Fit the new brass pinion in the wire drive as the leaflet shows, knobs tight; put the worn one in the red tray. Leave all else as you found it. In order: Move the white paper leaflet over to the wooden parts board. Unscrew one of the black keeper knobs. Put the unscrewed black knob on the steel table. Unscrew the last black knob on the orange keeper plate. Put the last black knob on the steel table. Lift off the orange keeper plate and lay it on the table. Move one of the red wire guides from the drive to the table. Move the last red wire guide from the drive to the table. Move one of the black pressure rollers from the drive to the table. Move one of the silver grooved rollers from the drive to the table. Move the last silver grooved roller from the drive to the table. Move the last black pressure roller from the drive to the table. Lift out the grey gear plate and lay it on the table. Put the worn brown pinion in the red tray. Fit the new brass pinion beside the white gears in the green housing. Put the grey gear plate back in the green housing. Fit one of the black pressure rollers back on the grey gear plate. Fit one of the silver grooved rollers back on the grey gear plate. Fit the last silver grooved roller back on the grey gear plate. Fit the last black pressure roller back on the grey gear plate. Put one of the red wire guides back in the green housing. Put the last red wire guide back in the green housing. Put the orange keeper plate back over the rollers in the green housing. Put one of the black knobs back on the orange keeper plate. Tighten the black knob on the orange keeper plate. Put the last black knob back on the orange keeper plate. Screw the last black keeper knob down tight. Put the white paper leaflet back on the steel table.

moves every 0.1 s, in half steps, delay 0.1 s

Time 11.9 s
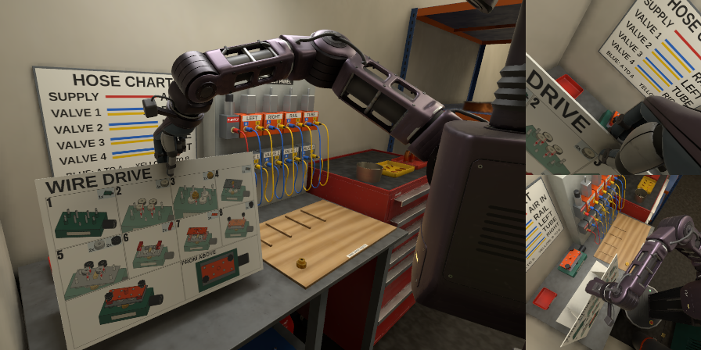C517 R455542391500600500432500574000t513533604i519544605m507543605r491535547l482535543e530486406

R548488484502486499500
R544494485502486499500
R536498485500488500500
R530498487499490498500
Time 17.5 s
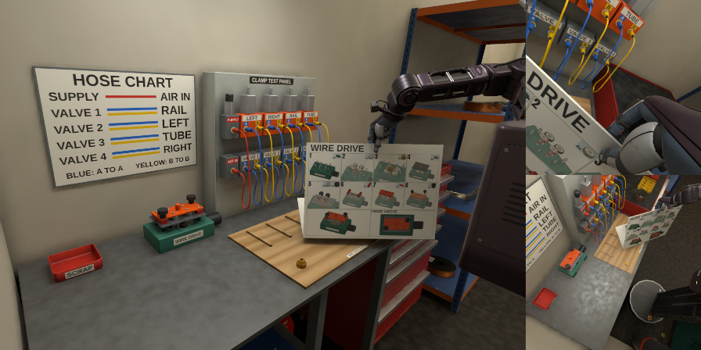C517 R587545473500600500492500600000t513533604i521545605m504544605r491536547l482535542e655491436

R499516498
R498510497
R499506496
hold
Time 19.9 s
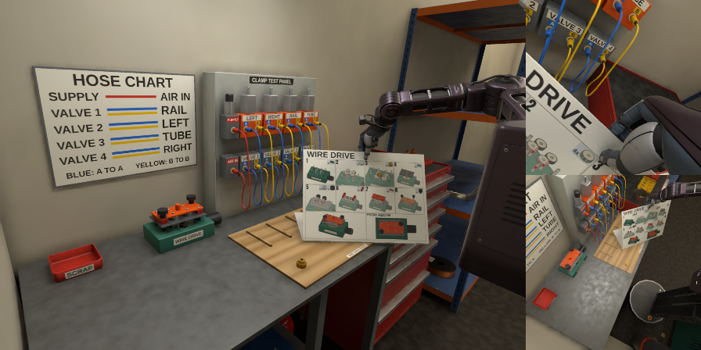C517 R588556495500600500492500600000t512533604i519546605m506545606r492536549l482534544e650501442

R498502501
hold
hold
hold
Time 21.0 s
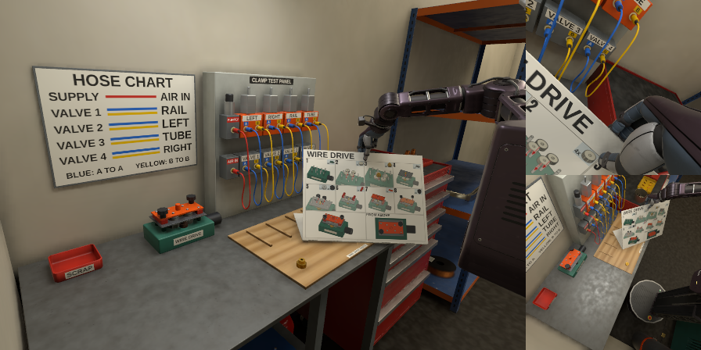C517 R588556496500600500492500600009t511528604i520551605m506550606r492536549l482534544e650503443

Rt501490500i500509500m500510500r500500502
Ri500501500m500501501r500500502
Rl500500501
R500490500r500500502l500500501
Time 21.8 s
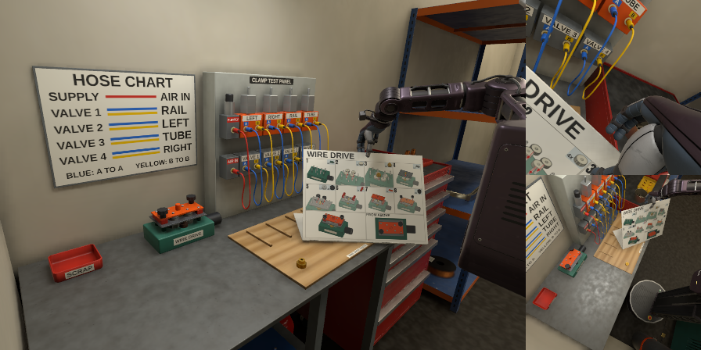C517 R588551497500600500492500600040t512513605i520565605m506566606r492534555l482533549e650502442

R499452466
R499462441l501500501
R496472421e522482483
R495480416e518476481
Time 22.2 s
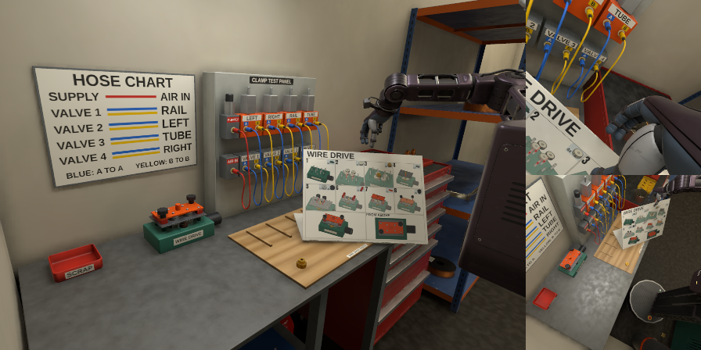C517 R588542490500600500492500600040t512513605i520565605m506566606r492534556l482533550e653498440

R496486421e514470479
R498490437e510474483
R497494452e505480486
R499496471e501488492
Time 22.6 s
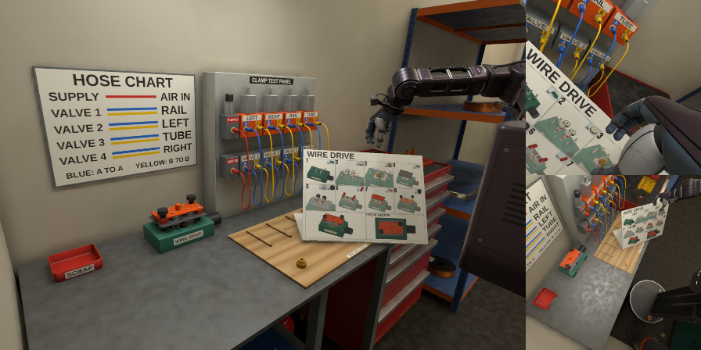C517 R587540476500600501492499600040t512513605i520565605m506566606r492534556l482533550e656493437

hold
R498498494
hold
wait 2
B502501505
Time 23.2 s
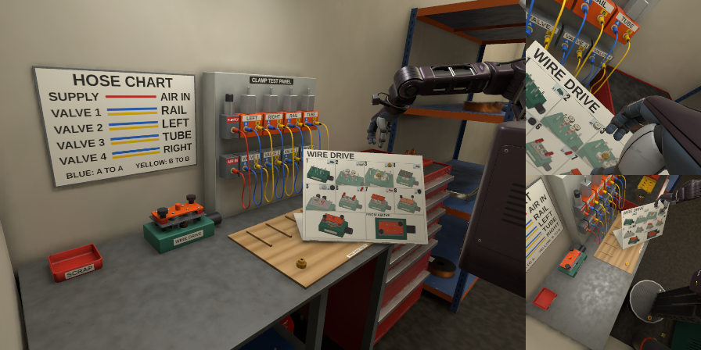C517 R587539473500600500492500600040t512513605i520565605m506566606r492534556l482533550e656491435

B505504515
B509507526
B513509536
B516511546
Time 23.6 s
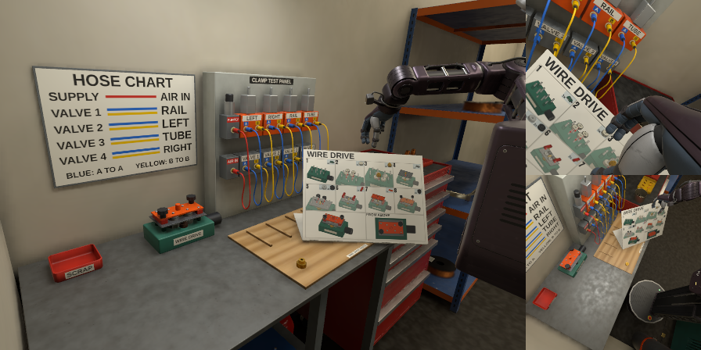C517 R580539473500600500488500599040t512513605i520565605m506566606r492534556l482533550e649491438

B519514554
B522516561
B524517568
B525519574
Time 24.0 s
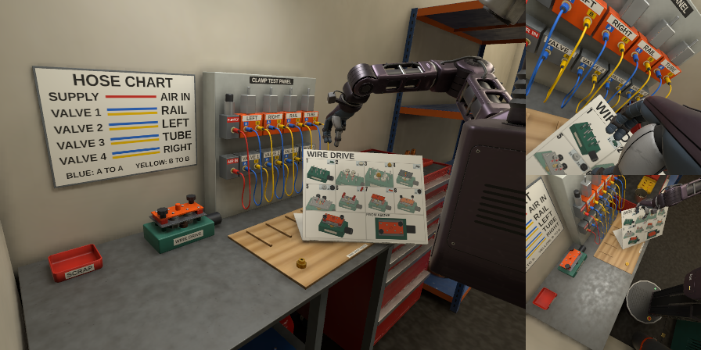C517 R548539470500600500473500596040t512513605i520565605m506566606r492534556l482533550e622491446

B526521577
B527521578
B527521579
B526520578
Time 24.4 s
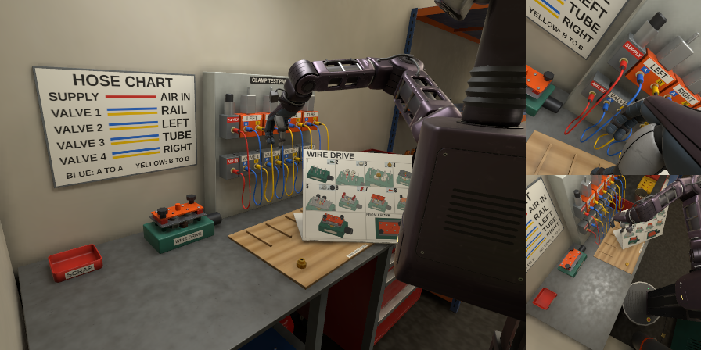C517 R510539458500600500454500589040t512513605i520565605m506566606r492534556l482533550e582491450

B525520575
B525519572
B523517566
B521515560
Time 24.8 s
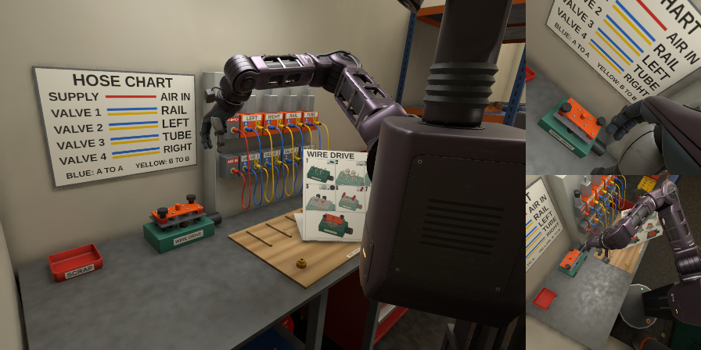C517 R465539433500600500433500574040t512513605i520565605m506566606r492534556l482533550e543491445

B518513552
B515511542
B511509533
B508506523
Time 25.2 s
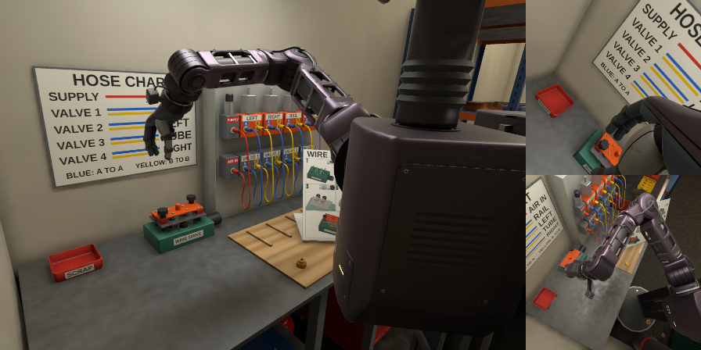C517 R441539411500600500422500562040t512513605i520565605m506566606r492534556l482533550e516492436

B504503512
hold
hold
hold
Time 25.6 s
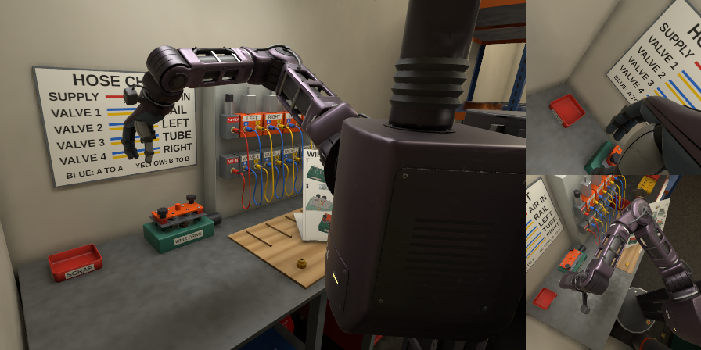C517 R435539404500600500419500559040t512513605i520565605m506566606r492534556l482533550e509492433

hold
hold
R501508512500502500500t500498500i500502500m500501500
R504518529500504500500
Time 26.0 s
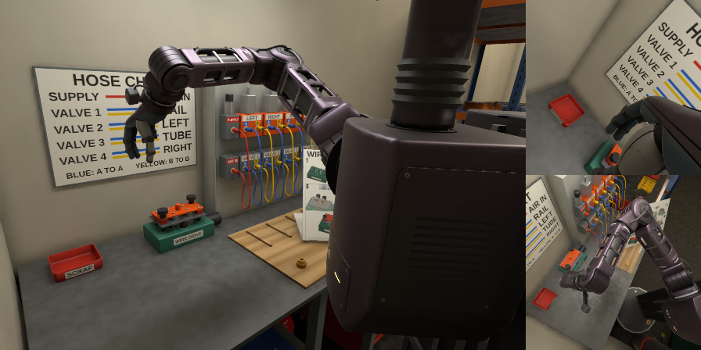C517 R436539405500600500419500559040t512513605i520565605m506566606r492534556l482533550e509491432

R508530551500508500500
R509540568500512500500
R509550583500516500500
R509558593500520500500e531546529
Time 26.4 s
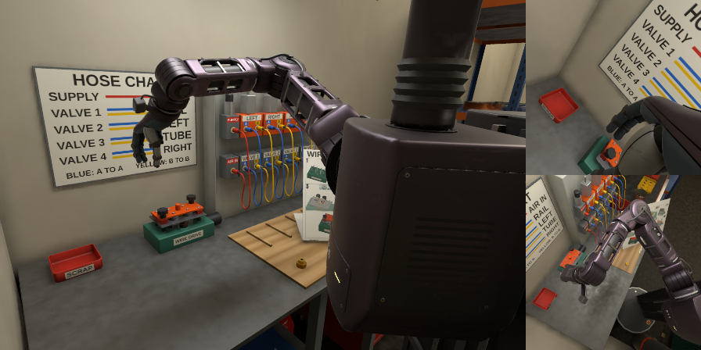C517 R437545414500600500422500563043t512511605i520567605m506567606r492534556l482533550e512497437

R510560597501522502500e532544526
R511560599501522502500e528552524
R511560599503524500500e522564523
R512560600502526499500e519560518
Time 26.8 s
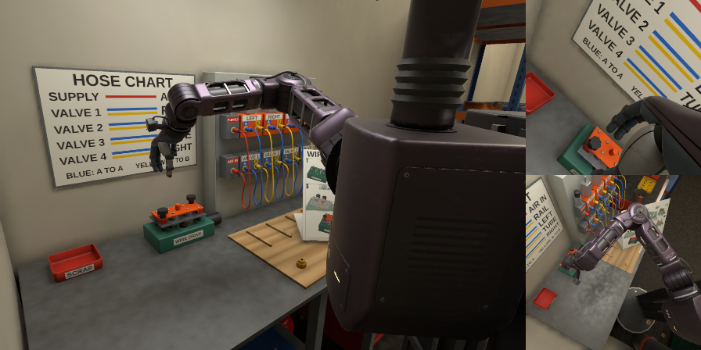C517 R438557433500600499432500573043t512511605i520567605m506567606r492534556l482533550e518507442

R512560600502526499500e515552514
R511560602501524502500e512540509
R511560599501524502500e506534505
R510558597501522502500e497530502
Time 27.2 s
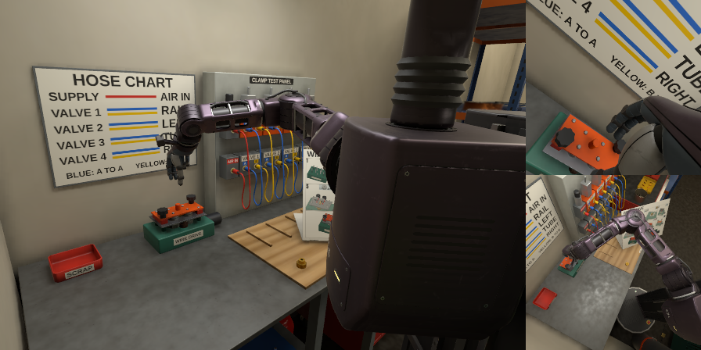C517 R440569454500600500445501584043t512511605i520567605m506567606r492534556l482533550e521517445

R510554590501520502500e488526501
R508548581501516502500e487522500
R506540565501512502500e486518498
R505532551501508502500
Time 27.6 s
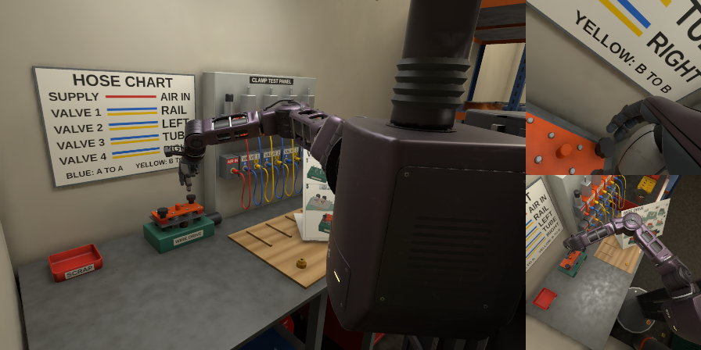C517 R442580473500600499457501590043t512511605i520567605m506567606r492534556l482533550e519522445

R503520535503506500500
R501512522
R502506509500502500500
hold
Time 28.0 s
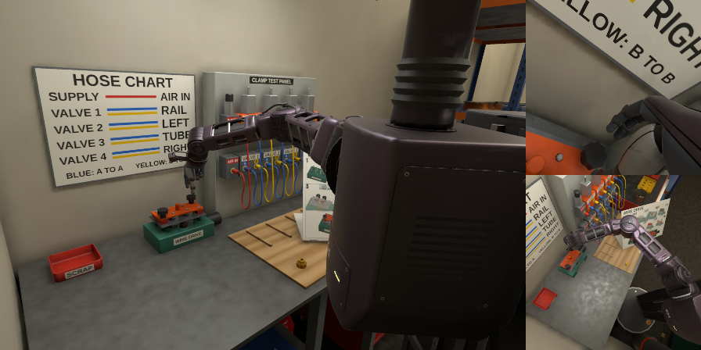C517 R443585481500600500461500592043t512511605i520567605m506567606r492534556l482533550e517524444

R500498497
hold
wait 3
R499498498
hold
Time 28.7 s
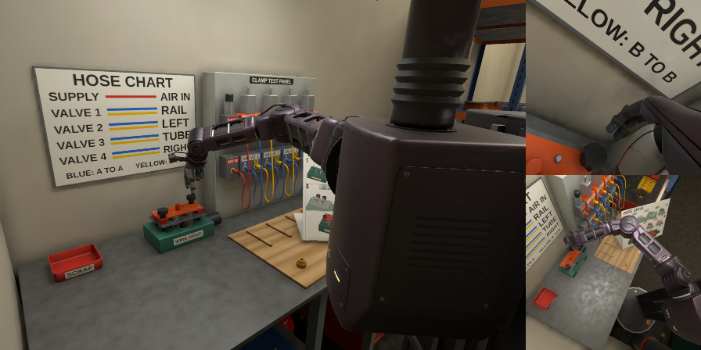C517 R443586481500600500462500592043t512511605i520567605m506567606r492534556l482533550e517524444

hold
hold
R502504496500534500500
R501510494500568500500
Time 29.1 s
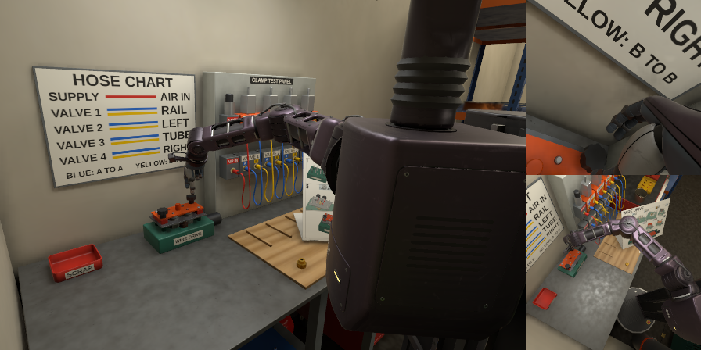C517 R443586482500600500462500592043t512511605i520567605m506567606r492534556l482533550e516524444

R498512494502586499500
R496512495502586499500
R499516496502576499500
R502520496500558500500
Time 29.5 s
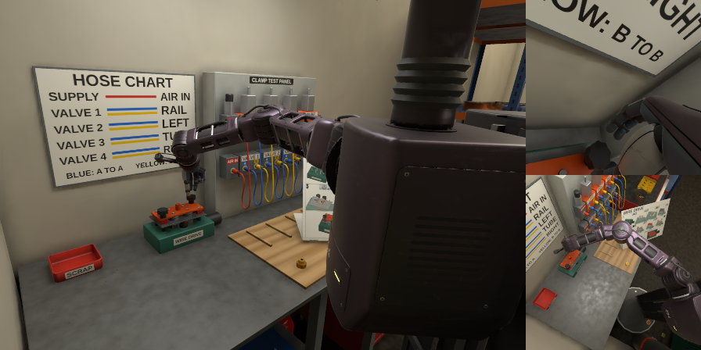C517 R442588481500600500511500599043t512511605i520567605m506567606r492534556l482533550e504525439

R503520498500532500500
R503518498
R502510499502502499500
hold
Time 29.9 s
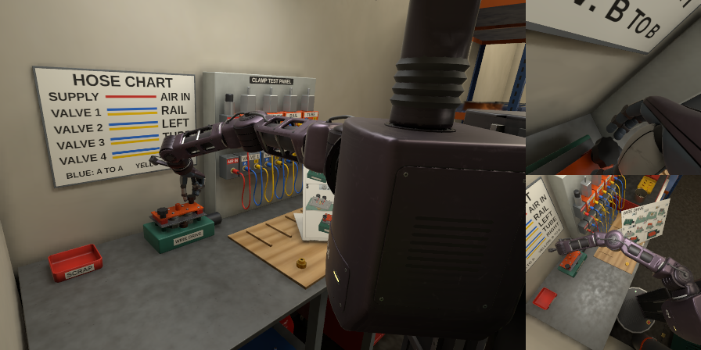C517 R442592481500600499537501593043t512511605i520567605m506567606r492534556l482533550e495529434

hold
R503498498
hold
hold
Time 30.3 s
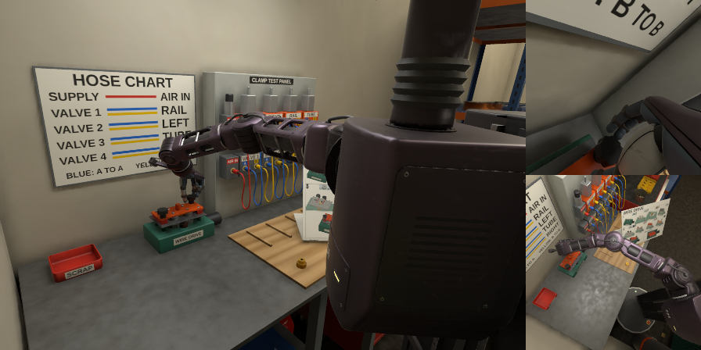C517 R442593481500600500537500593043t512511605i520567605m506567606r492534556l482533550e495529434

hold
Rt500505500i500495500m500494500
hold
Rt500505500i500495500m500494500
Rt500505500i500495500m500494500
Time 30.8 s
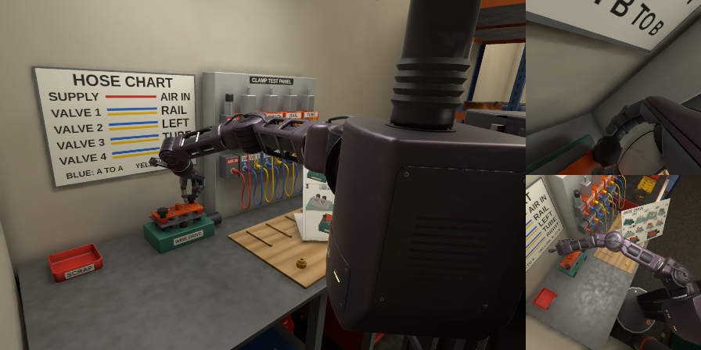C517 R442593481500600500537500593037t512514605i520564605m506563606r492534556l482533550e495529434

Rt500504500i500495500m500494500
Rt500504500i500495500m500494500
Rt500505500i500495500m499499499
Rt500500499i500495500
